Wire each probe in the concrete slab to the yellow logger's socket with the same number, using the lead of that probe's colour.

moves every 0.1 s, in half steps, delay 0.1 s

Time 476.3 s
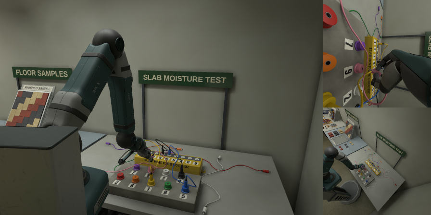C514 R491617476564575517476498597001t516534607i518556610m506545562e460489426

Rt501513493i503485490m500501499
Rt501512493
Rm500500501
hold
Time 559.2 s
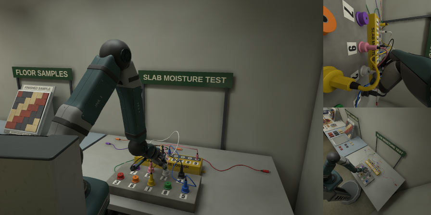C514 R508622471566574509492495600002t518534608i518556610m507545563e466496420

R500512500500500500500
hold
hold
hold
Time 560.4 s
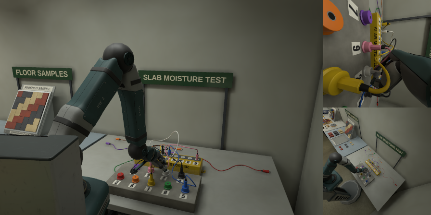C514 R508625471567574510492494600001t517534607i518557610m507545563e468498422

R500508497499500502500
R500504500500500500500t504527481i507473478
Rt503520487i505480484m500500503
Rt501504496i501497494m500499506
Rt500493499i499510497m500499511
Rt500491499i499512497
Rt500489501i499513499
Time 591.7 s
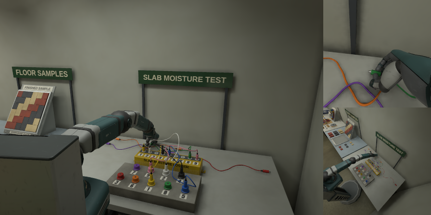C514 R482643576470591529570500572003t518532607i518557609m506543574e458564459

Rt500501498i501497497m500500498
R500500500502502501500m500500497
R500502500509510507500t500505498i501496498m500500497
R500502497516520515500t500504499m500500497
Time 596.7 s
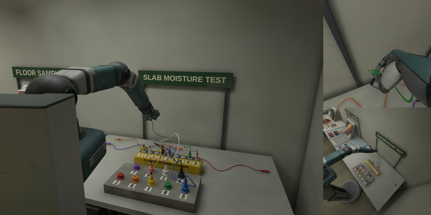C514 R481598577464573557584500554003t518533608i518556609m506545562e458514458

R500474500e502474501
R500486500
hold
hold
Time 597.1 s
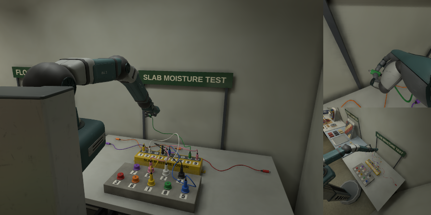C514 R481594577464573557584500554003t518533608i518556609m506545562e458508458

hold
hold
hold
R501468496
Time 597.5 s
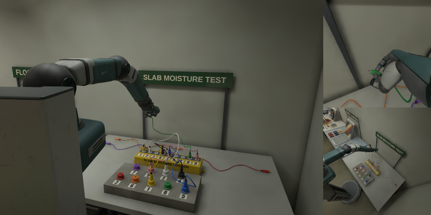C514 R481594577464573557584500554003t518533608i518556609m506545562e458508458

R501442488
R506450467499496492500t502514492i504484489
R510478445495490483500t501513493i503485490
R514486427493488477500
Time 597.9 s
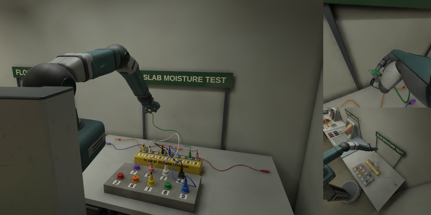C514 R482586571466575556583497555003t518533608i518556609m506545562e458498457

R518480415492486471500t501516491i504483488
R518454410492484468500t502518489i504481485
R516430408489482469500t502521487i504479483
R517418407487482467500t503523485i506477481
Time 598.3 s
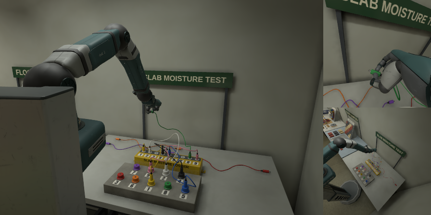C514 R487579553477584549575483564003t518533608i518556609m506545563e460480451

R516418406487482467500t503525483i506475479
R517424404487482465500t503526481i506474477
R518434400487482465500
R520444394484484465500
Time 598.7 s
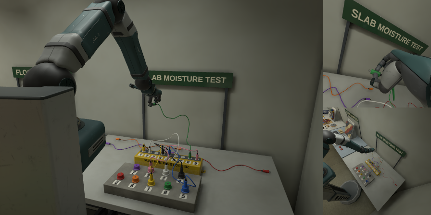C514 R491562532494591540560471575003t518533608i519556609m506545563e459458437

R521452389483484464500
R522462388483484464500
R522472385483486464500
R524486382481486462500
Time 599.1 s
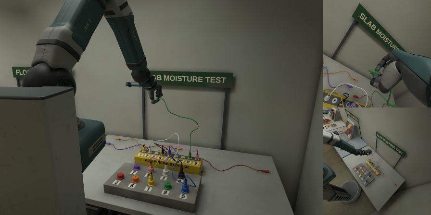C514 R497553508515594531542466584002t518533608i519556610m506545563e456444421

R524496382480488464500
R524508382479490466500
R526520383476490466500
R526532386467492474500
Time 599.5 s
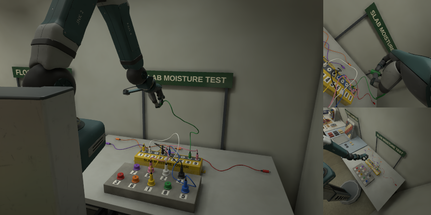C514 R502553482538590520525469592002t518533608i519556610m506545563e455437408

R527542391458492485500
R525554397454492494500
R525566403453492499500
R523582416458490498500
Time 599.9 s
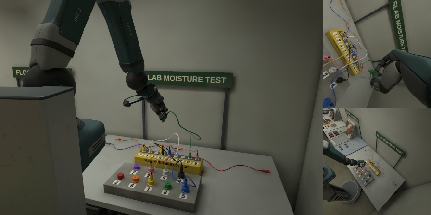C514 R507563459546588497516495598002t518533608i519556610m506545563e456436403

R519596431468486495500
R514612453481484485500
R508620473497484475500
R501620488513488467500
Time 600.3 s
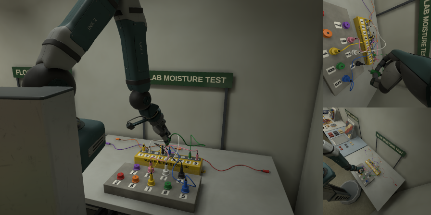C514 R510585446554583486506513599002t518533608i519556610m506545563e470445413

R499614494524492463500
R497604498523496470500
R497598498518500481500
R496582499510500490500
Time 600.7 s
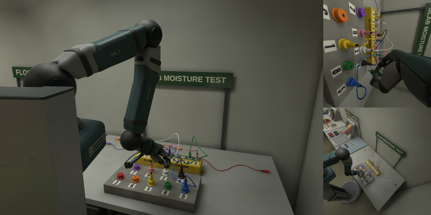C514 R511608445572570499503498600002t518533608i519556610m506545563e490479432

R497562500
R499534502t503525482i506475478
R499512502t502522486i505478482m500500499
Rt502518489i504481486m500501498
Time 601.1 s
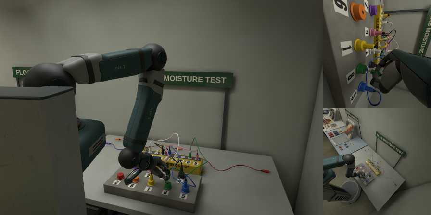C514 R511619445574568501503495600002t518533608i519556610m506545563e494498436

R500500500t501514492i503484489
R500500500t501513492i503485489
Rm500499501
R497502500499496492500
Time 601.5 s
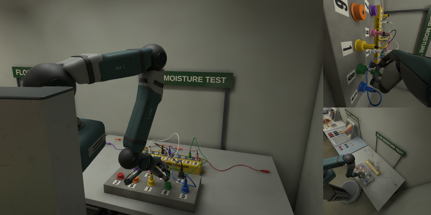C514 R511619445574568501503495600003t518533608i519556609m506546561e494498436

R496504499499490482500
R496506499499488476500
R497508500497490478500
R497506500498494486500
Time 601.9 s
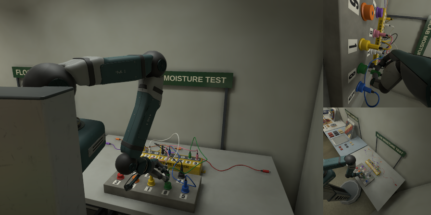C514 R510620445583556506495496600003t518533608i519556609m506545562e494506438

hold
Rt501514492i502485491m500500501
hold
hold
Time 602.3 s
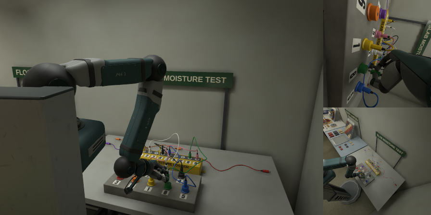C514 R510620445584554507494497600003t518533608i519556610m506545562e494507438

hold
R500498500
R502498501502502501500
R502502501
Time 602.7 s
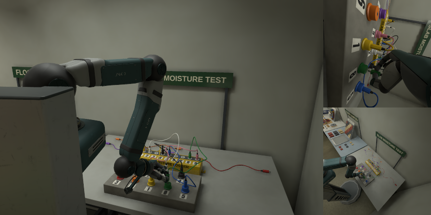C514 R510620446584554507494496600003t518533608i520556610m506545563e494507438

R500508500
R500510500
R500510500
R500510500500500500500t502517490i503482488
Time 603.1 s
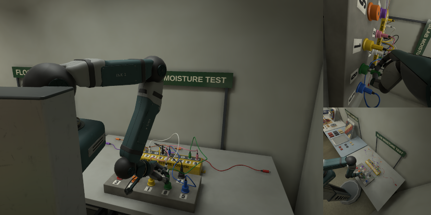C514 R510622446583555507494495600003t518533608i520556610m506545563e494508438

R501508498t502520488i503480486
R501506498t503522486i504478483
Rt503525484i505476481
Rt503527481i506474478
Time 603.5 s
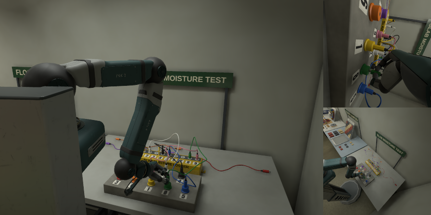C514 R510622446583555507495495600002t517533608i519556610m506545563e494509438

Rt504528480i507474477
R501504498500500500500
R501504498499504507500
R503504500499506514500
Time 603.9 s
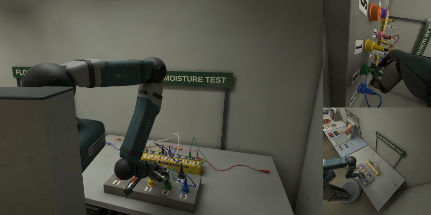C514 R510622446582556507495495600002t517533608i518556610m506545563e494509438

R503506500499508517500
R501506498499508517500
R501508498
R501512498499502504500
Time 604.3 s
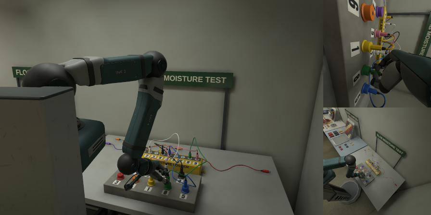C514 R510623445575566502501495600002t517533608i518556610m506545563e494504437

R500514497
R498516496
hold
hold
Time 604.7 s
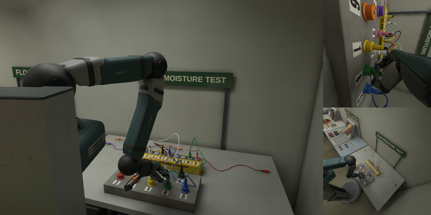C514 R510625445575566502501495600002t516534607i518556611m506545563e495505437

hold
R501504496
hold
R501502498500500500500
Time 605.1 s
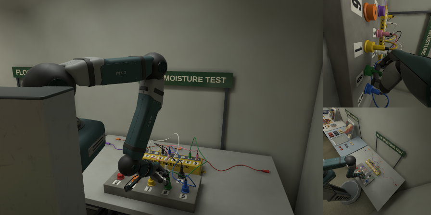C514 R510625445575566502502495600002t516534607i518556611m506545563e495505437

R501500498t504521487i505478483
Rt501508496i502491495
Rt500499500i500501500
Rt499497500i499503500
Rt500494501i499505500
Rt499488500i498515498m500499505
R500500503t501492500i499514496m500499506
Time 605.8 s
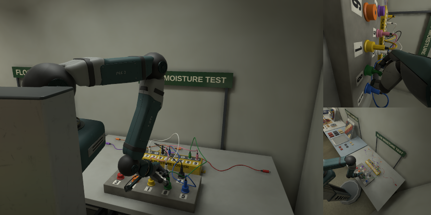C514 R510625445575566502502496600006t516531607i518560611m506545563e495505437

Rt501497499i500508497m500500506
Ri500500499m500500506
Rm500500505
Ri500498500m500499504
